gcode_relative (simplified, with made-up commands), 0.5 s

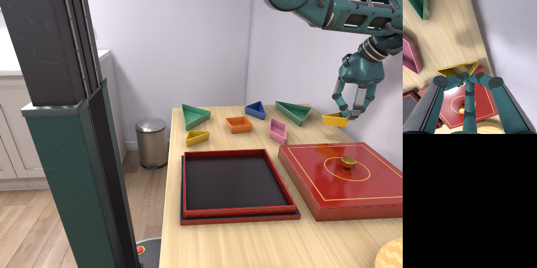R 585 -17 972, 8 3 -100, 61 -79 2, 0, tips 0 -11 153, 5 3 151, -6 3 151. Base. Camera 145 -611 1239, 6 89 -46, 100 -8 -1

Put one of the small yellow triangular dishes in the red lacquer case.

G91 G1 X0.6 Y-0.9 Z0.2 A-0.1 B-0.1 C0.9 S11.5
M100 (base) -0.5 0.0 0.0
